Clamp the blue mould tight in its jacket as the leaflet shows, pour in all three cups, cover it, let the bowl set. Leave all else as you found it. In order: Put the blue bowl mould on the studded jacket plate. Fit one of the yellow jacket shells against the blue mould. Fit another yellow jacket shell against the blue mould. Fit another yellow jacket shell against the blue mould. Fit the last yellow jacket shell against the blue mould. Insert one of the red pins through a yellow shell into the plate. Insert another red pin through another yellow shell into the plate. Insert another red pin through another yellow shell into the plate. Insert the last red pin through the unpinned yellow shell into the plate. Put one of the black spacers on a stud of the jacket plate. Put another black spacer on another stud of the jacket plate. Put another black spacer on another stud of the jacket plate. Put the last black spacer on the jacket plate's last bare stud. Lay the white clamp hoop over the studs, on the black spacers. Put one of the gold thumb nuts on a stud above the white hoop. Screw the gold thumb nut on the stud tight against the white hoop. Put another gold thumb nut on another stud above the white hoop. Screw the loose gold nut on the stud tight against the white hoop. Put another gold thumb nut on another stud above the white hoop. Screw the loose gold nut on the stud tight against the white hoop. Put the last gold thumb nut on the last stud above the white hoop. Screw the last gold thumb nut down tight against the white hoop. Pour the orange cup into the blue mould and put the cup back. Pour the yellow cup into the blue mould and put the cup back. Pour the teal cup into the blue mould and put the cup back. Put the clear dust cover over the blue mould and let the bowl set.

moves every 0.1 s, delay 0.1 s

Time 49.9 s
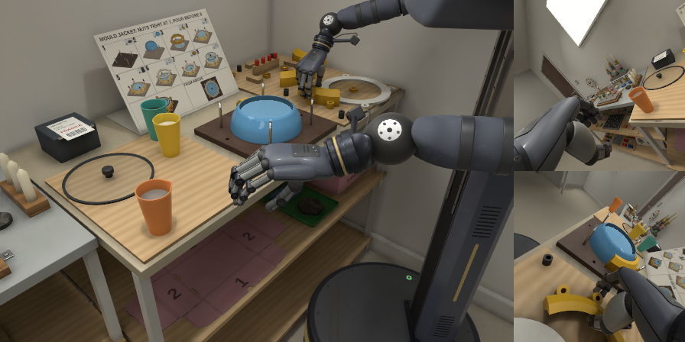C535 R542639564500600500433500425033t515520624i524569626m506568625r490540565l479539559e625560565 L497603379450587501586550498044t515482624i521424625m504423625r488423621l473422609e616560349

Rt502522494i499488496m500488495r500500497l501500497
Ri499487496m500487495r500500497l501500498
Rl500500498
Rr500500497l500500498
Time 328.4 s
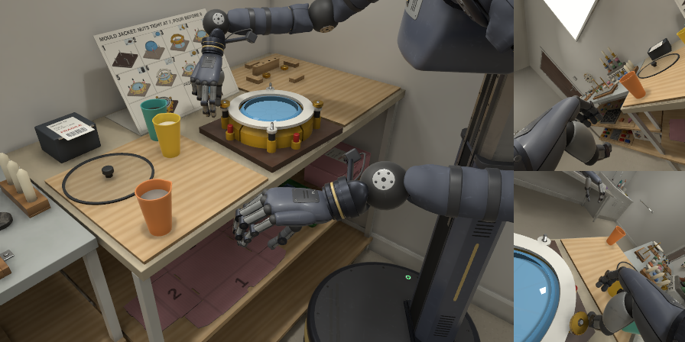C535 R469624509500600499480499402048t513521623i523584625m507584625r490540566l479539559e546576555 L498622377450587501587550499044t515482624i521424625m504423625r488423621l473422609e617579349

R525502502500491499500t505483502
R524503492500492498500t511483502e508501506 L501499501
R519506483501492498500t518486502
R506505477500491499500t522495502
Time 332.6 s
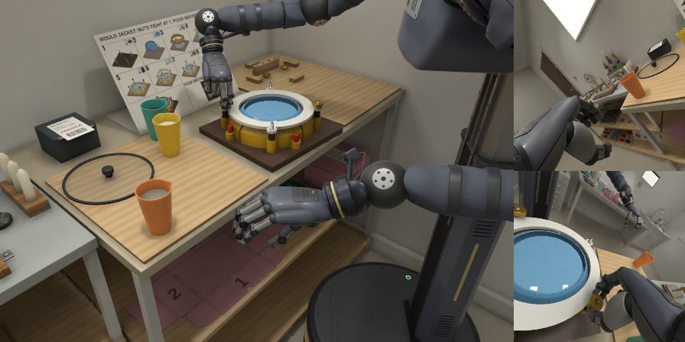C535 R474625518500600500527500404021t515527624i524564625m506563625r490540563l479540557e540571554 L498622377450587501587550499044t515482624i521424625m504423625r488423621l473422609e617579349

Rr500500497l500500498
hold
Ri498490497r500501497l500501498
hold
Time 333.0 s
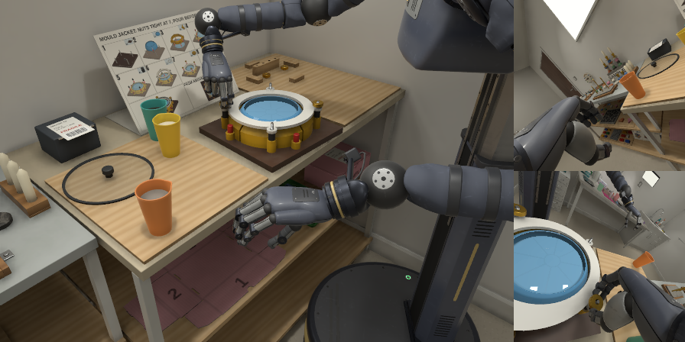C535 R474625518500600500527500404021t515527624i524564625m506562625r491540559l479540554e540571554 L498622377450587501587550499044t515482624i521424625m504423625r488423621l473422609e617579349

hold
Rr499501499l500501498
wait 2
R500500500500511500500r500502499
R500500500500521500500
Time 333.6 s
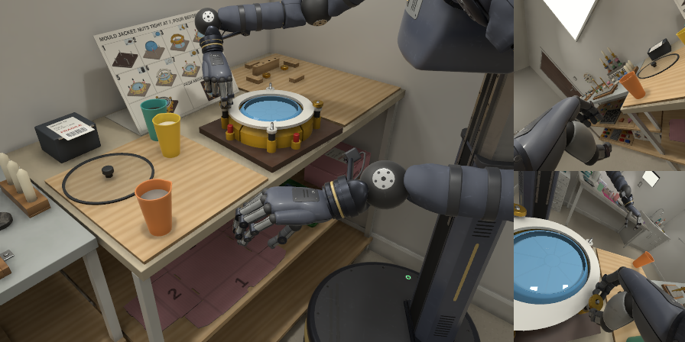C535 R474625518500600500525500403021t515527624i524563625m506562625r490542557l478542551e540571554 L498622377450587501587550499044t515482624i521424625m504423625r488423621l473422609e617578349

R501499500500525500500t503522493
R500500500500525500500t505525492i498489496m500488494
R500500500500525500500t507528490i498487495m500486493e521504514
R500499500500526501500t508529489m499485492
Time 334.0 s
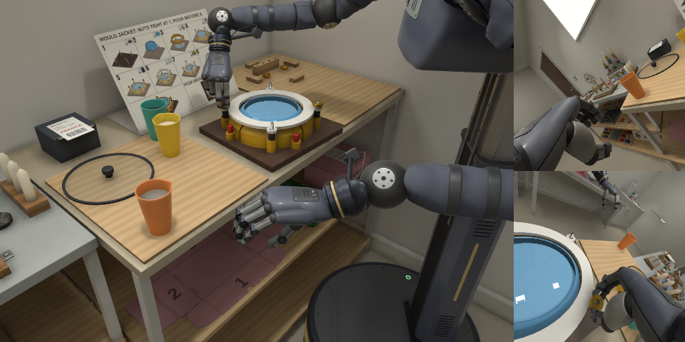C535 R474625518500600500488500401020t512527624i524562625m506563625r490543556l478542551e549574559 L498622378450587501587550499044t515482624i521424625m504423625r488423621l473422609e617578349

R500499500500526500500m499485493
R500499500500525500500t509529489
R500499500500525500500
R500499500500526500500
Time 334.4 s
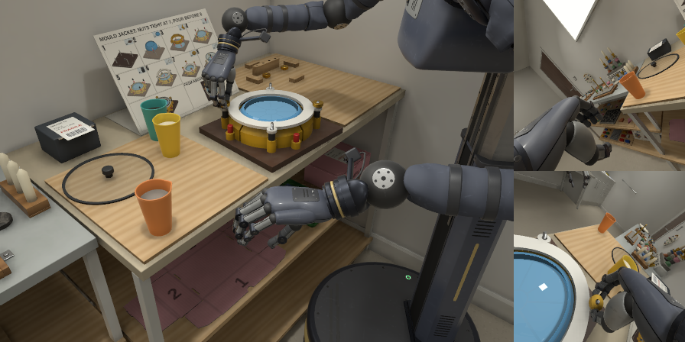C535 R474625518500600500452500412020t511528624i524562625m506563625r490543556l478542551e557576564 L498622378450587501587550499044t515482624i521424625m504423625r488423621l473422609e617578349

R501499500500526500500
R501499500500526500500t511529490m499484493
R500499500500526500500
R500499500500525500500t513529489m499483492
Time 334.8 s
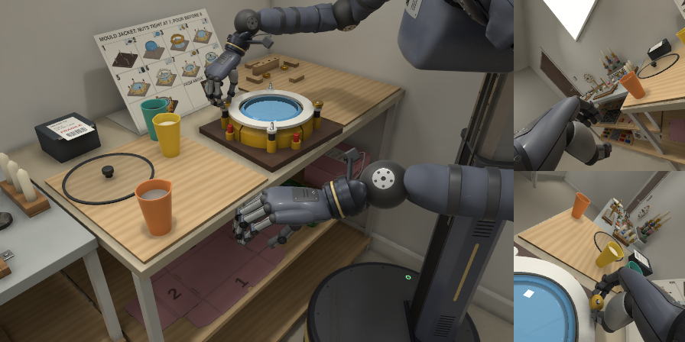C535 R474625518500600500423500437020t510528623i525562625m506563625r490543556l478542551e564578566 L498622378450587501587550499044t515482624i521424625m504423625r488423621l473422609e617578349

R500499500500519500500
R500500500500494500500
Rt515529489
hold
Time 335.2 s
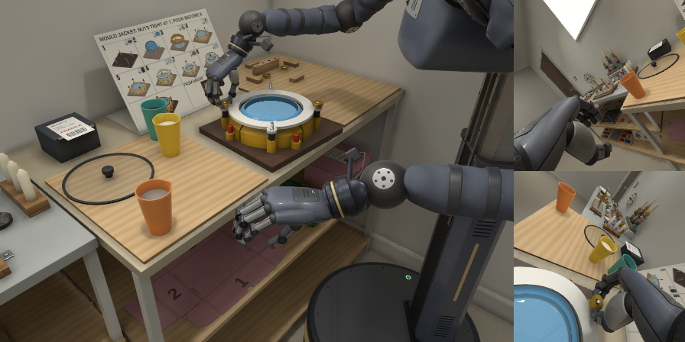C535 R474625518500600500418500443020t512528624i525562625m507563625r490543556l478542551e566579566 L498622378450587501587550499044t515482624i521424625m504423625r488423621l473422609e617578349

hold
hold
R501499499500507500500
R501499499500512500500
R501500499500514500500
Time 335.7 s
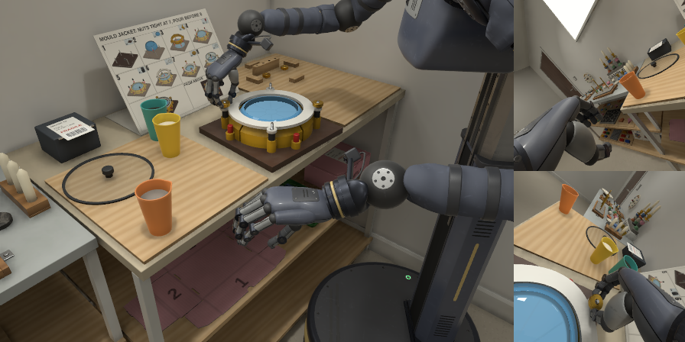C535 R474625518500600500416500446020t513528624i525562625m507563625r490543556l478542551e565579566 L498622378450587501587550499044t515482624i521424625m504423625r488423621l473422609e617578349

R501499499500514500500t514530488i496486495
R501499499500512500500
R500500500500495500500
hold
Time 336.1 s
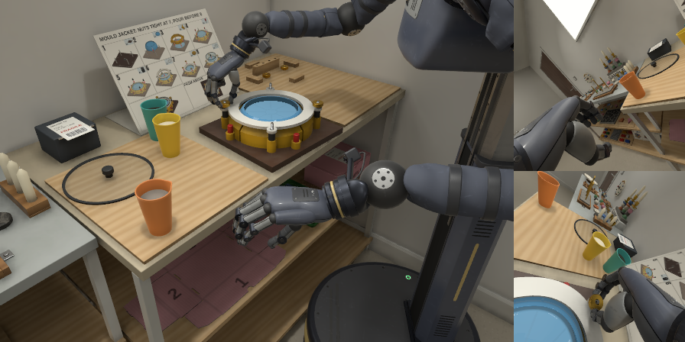C535 R474625518500600500408500461020t512528624i524563625m507563625r490543556l478542551e567581565 L498622378450587501587550499044t515482624i521424625m504423625r488423621l473422609e617578349

Rt515530488i498486495
hold
hold
R501500499500507500500
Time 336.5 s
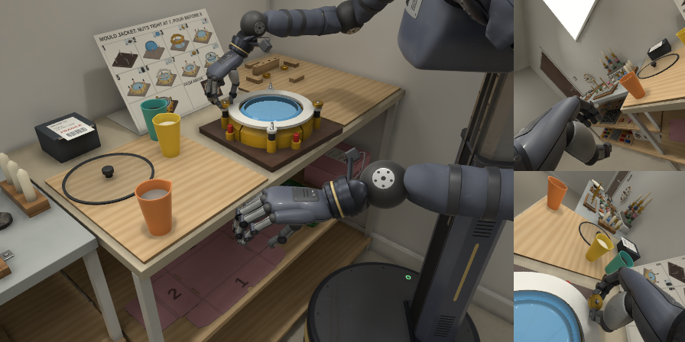C535 R474625518500600500412500453020t514527624i524563625m507562625r490543556l478542551e566580566 L498622378450587501587550499044t515482624i521424625m504423625r488423621l473422609e617578349

R501500499499513500500
R501500499499515500500
R501500499500514500500
R501500499500510500500
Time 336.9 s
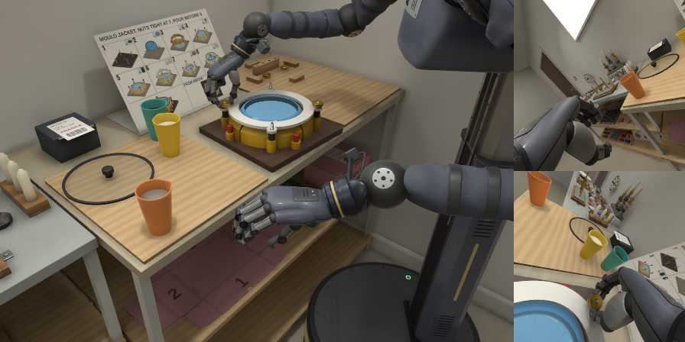C535 R474625518500600500405500468020t514527624i524563625m507562625r490543556l478542551e567582564 L498622378450587501587550499044t515482624i521424625m504423625r488423621l473422609e617578349

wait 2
Rt512523492i498489497m499487494
Rt504508498i499496499m499496498
Rt500499500i500501500m500501500
Rt500498500i500502500m500502500
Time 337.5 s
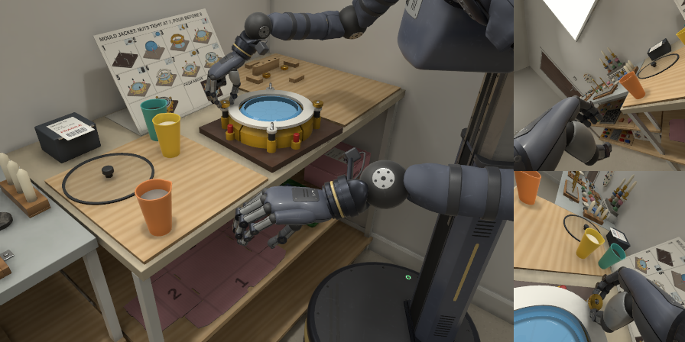C535 R474625518500600500404500473022t512527624i524563625m507563625r490543556l478542551e568583563 L498622378450587501587550499044t515482624i521424625m504423625r488423621l473422609e617578349

Rt502497500i500503500m500503500
Rt502496500i500504500m500503500
Rt502492500i500509500m500510500r500498504l500498504
R499499500t501495500i500507500m500508500r500499503l500499503
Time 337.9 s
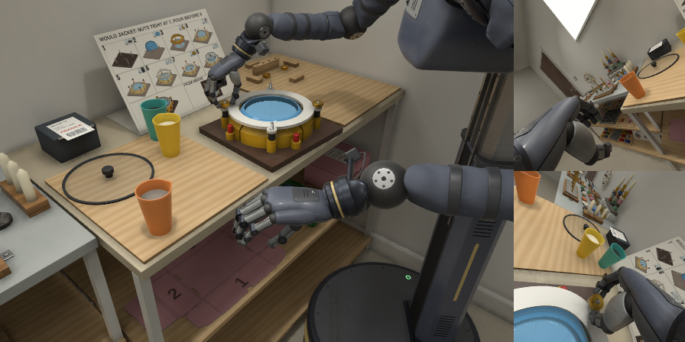C535 R474626518500600500404500474030t514523624i524568625m507567625r490543556l478542551e568583563 L498622378450587501587550499044t515482624i521424625m504423625r488423621l473422609e617578349

Rr500498507l501498506
Rr500500504l500499503
Rr500500504l500500503
Rr500500502l500500502
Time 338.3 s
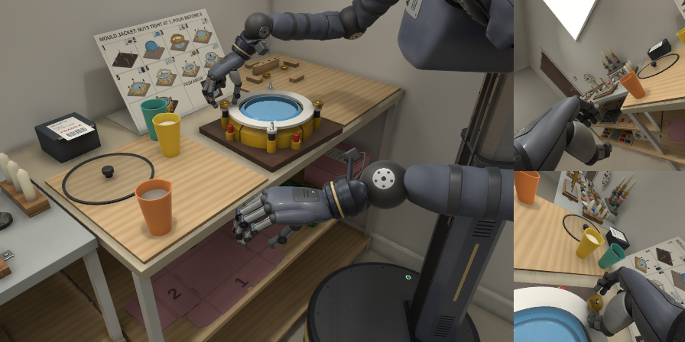C535 R474625518500600500403500474041t514519624i524574625m507575625r490541563l478540557e568583563 L498622377450587501587550499044t515482624i521424625m504423625r488423621l473422609e617578349

Rr500500502
hold
Rr500499501l501500501
R500498500r500499501
R501488500
R502479503500501500500r500500501l500500501
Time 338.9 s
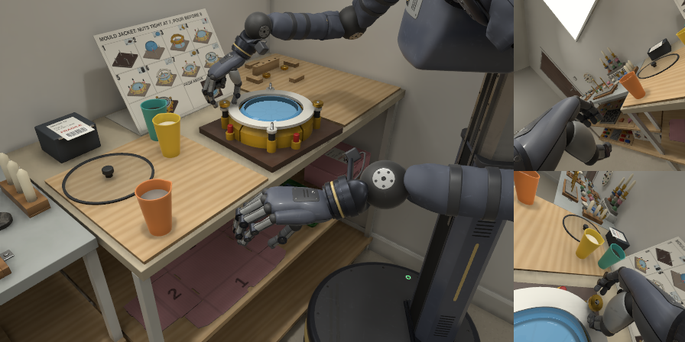C535 R474624518500600500403500474041t514519624i524574625m507575625r490540565l479539559e568583563 L498622378450587501587550499044t515482624i521424625m504423625r488423621l473422609e617578349

R506480514501506500500
R510488525500512500500
R514496534500516500500
R516501539500518499500
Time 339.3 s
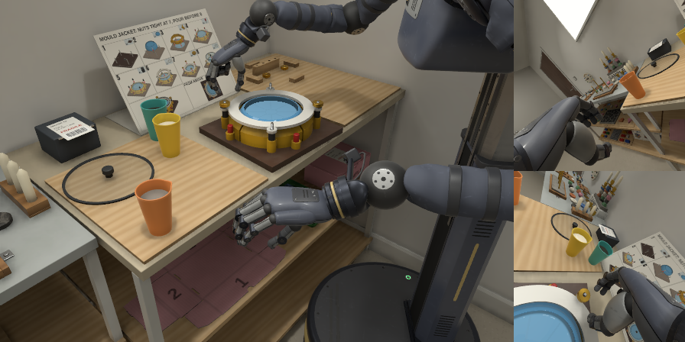C535 R477617526499600500401499486041t514519624i524574625m507575625r490540566l479539560e570581567 L498622377450587501587550499044t515482624i521424625m504423625r488423621l473422609e617578349

R516504540500519499500
R516504540500519500500
R517504540500519500500
R517503540500519500500
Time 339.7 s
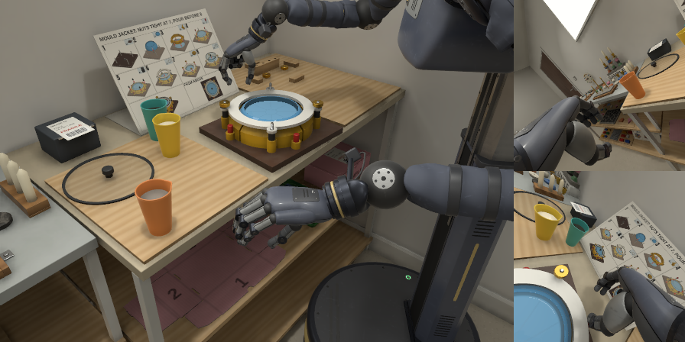C535 R485619543500600500401500515041t514519624i524574625m507575625r490540566l479539560e581579572 L498622378450587501587550499044t515482624i521424625m504423625r488423621l473422609e617578349

R516503541501519500500
R516503541501519500500
R516504540500519499500
R516504540500519499500
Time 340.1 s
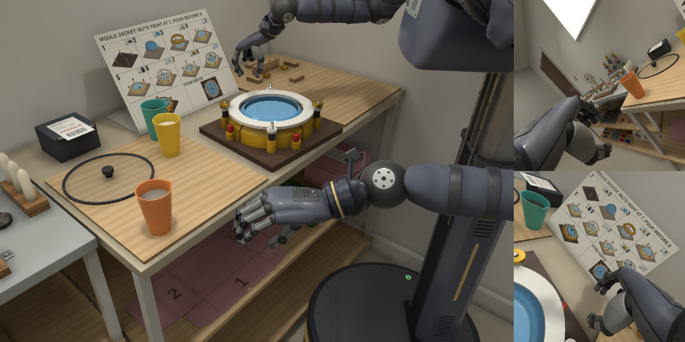C535 R492620561500600500409500542041t514519624i524574625m507575625r490540566l479539560e591576575 L498622378450587501587550499044t515482624i521424625m504423625r488423621l473422609e617578349

R516503541500519500500
R517503540501519500500
R517504540501519500500e511493504
R516504540500519500500
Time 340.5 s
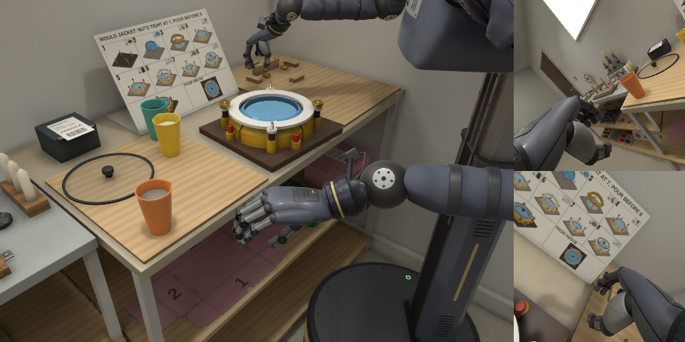C535 R499622579500600500425500567041t514519624i524574625m507575625r490540566l479539560e597573577 L498622378450587501586550499044t515482624i521424625m504423625r488423621l473422609e617578349

R516503540500519499500
R516503540500519499500
R516503541501519500500
R517503541501519500500
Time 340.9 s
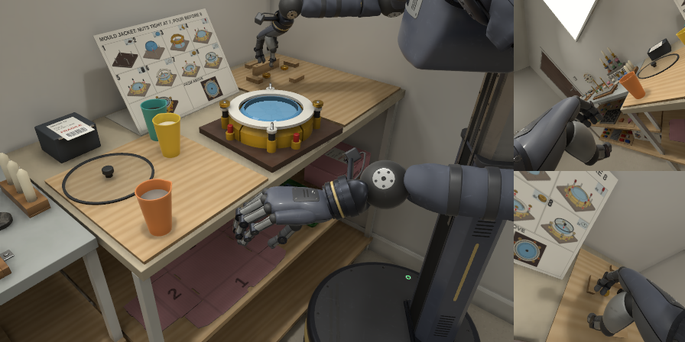C535 R506623597500600499448501585041t514519624i524574625m507575625r490540566l479539560e601571578 L498622378450587501587550499044t515482624i521424625m504423625r488423621l473422609e617578349

R517503540500519500500
R516504540500519500500e497499501
R516503540501519499500e495499502
R516503540501519499500e493500501
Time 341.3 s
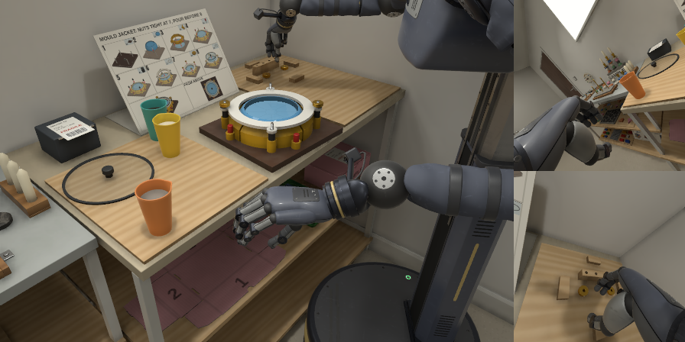C535 R514625614500600499475500597041t514519624i524574625m507575625r490540566l479539560e601571578 L498622378450586501586550499044t515482624i521424625m504423625r488423621l473422609e617578349

R516503540500519500500e491501500
R516503540500519500500e488500500
R516503538501519500500
R514505535501518500500
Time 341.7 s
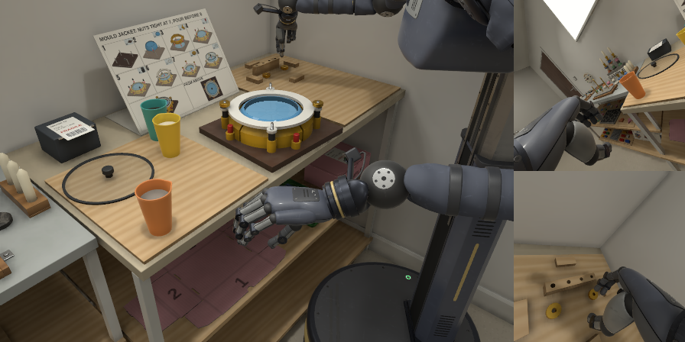C535 R521626632500600499503501600041t514519624i524574625m507575625r490540566l479539560e597571579 L498622378450587501586550499044t515482624i521424625m504423625r488423621l473422609e617578349

R510510525500513500500
R506513515500507500500
R503509507
hold
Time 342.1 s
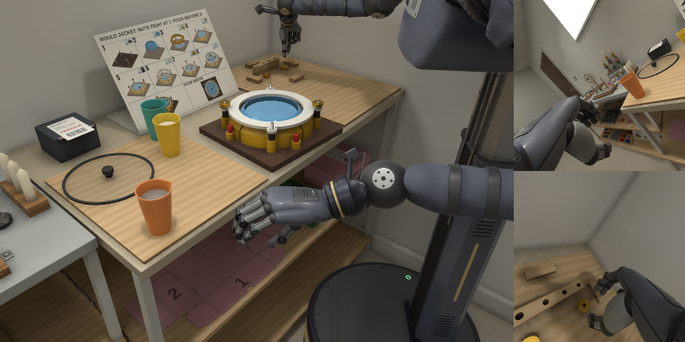C535 R525630642500600499520501598041t514519624i524574625m507575625r490540566l479539560e591572578 L498622378450587501587550499044t515482624i521424625m504423625r488423621l473422609e617578349

hold
hold
hold
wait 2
R499509500
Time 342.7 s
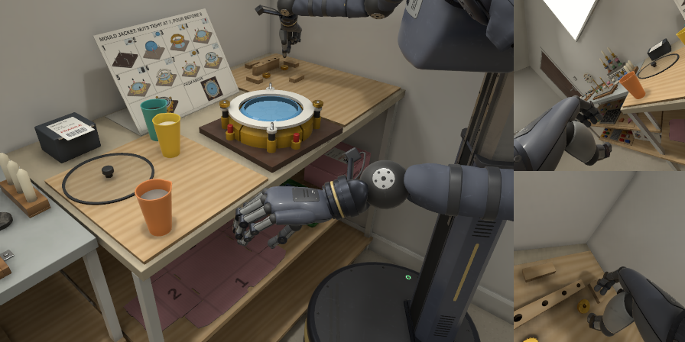C535 R525631642500600500520500598041t514519624i524574625m507575625r490540566l479539560e591572578 L498622378450587501587550499044t515482624i521424625m504423625r488423621l473422609e617578349

R499518500
R499524500
R499524500t501504500i500496500m500496500
R499521500m500495500
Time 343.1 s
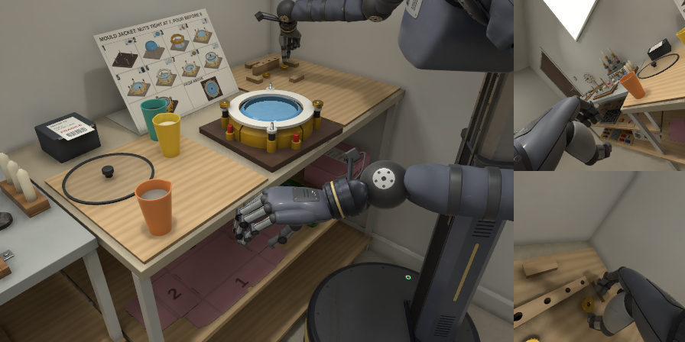C535 R525637642500600499520501598041t514519624i524574625m507575625r490540566l479539560e589575576 L498622378450587501587550499044t515482624i521424625m504423625r488423621l473422609e617578349

R500516500t501504500i500496500m500495500
R500508500t500503500i500496500m500495500
R500502500t500503500i500496500m500495500
Rt500503500i500496500m500495500
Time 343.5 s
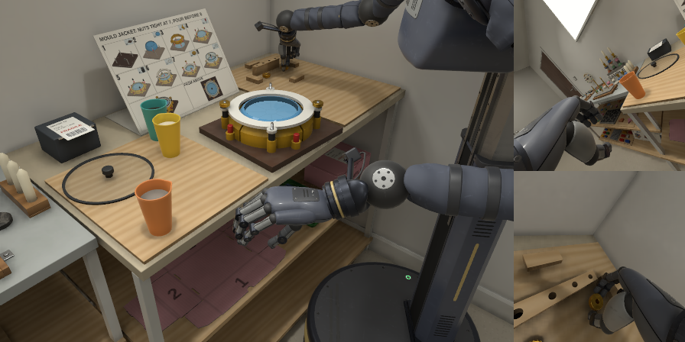C535 R525644642500600499520501598031t515523624i524569625m507569625r490540566l479539560e586577574 L498622378450587501587550499044t515482624i521424625m504423625r488423621l473422609e617578349

Rt500503500i500496500m500495500
Rt500503500i500496500m500495500
Rt500499500i500496500m500500499
Ri499495500m499501499
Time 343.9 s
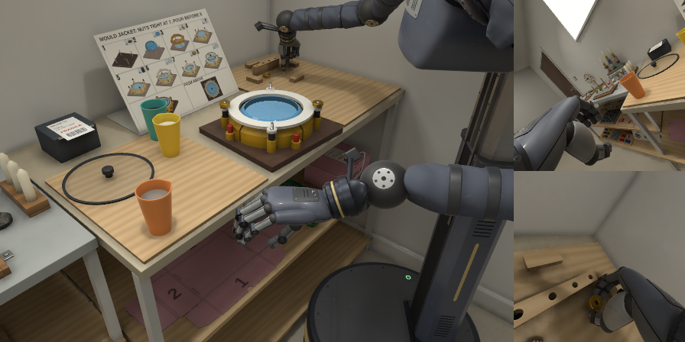C535 R524644642500600500520500598024t515525624i524564625m507564626r490540566l479539560e586577574 L498622378450587501587550499044t515482624i521424625m504423625r488423621l473422609e617578349

Rt500503500i499500500m499497499
Rt501509499i499499499m500495499r500500499l500500499
Rt501510498m500495499r500500497l501500497
R500498500t501510498i500496499m500495499
